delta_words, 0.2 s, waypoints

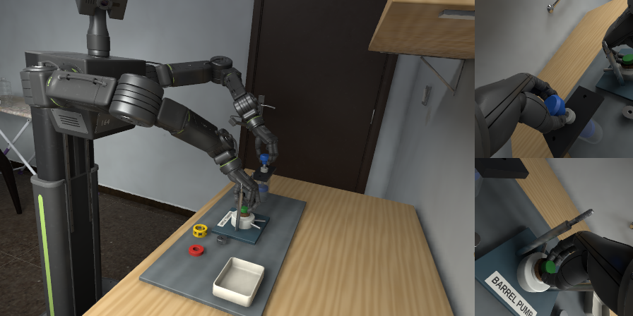R 63 431 843, -3 99 -14, 98 0 -22, 20, tips 13 23 104, 20 55 106, 5 55 105, -8 34 55, -18 33 50. L 129 340 1021, 10 99 -8, -76 13 64, 19, tips 12 -22 104, 20 -55 105, 6 -52 105, -8 -36 47, -18 -35 42. Base. Camera 503, 3 32 95, 100 -10 0

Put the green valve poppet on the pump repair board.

R left 2 up 4 away 1 tipaway 0 close 16t501513497i499493498m500494498r500500498l501500498 L up 1 close 15t501489498i499508498m499504499r500501500l500500500 B500500500
